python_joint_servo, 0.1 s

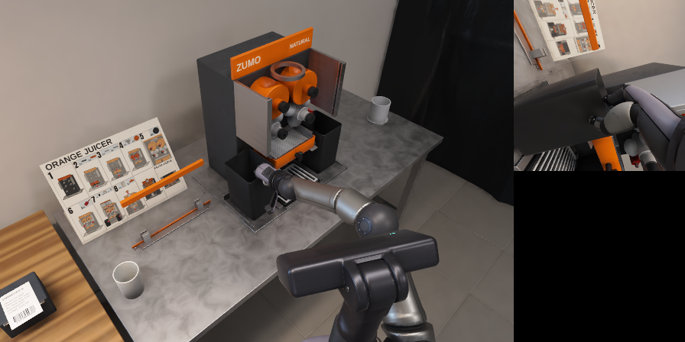R joints 129 -3 33 71 63 11 -109, 688 89 917, 56 -4 -83, 64 65 40, 0, tips 12 32 103, 18 43 105, 2 44 103, -10 46 101. Torso joints 606. Base. Camera -203 170 1775, 74 -5 -68, -7 -100 0
arm.servo_j([2.243, -0.058, 0.572, 1.231, 1.102, 0.200, -1.910])
arm.gripper.move(0.000)
arm.move_thumb(0.012, 0.032, 0.103)
arm.move_index(0.018, 0.043, 0.105)
arm.move_middle(0.002, 0.044, 0.103)
arm.move_ring(-0.010, 0.046, 0.101)
torso.move(0.606)
base.move(0.000, 0.000, 0.000)

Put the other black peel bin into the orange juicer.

arm.servo_j([2.219, -0.077, 0.578, 1.196, 1.097, 0.209, -1.902])
arm.move_thumb(0.015, 0.051, 0.096)
arm.move_index(0.017, 0.036, 0.102)
arm.move_middle(0.004, 0.034, 0.097)
arm.move_ring(-0.010, 0.043, 0.100)
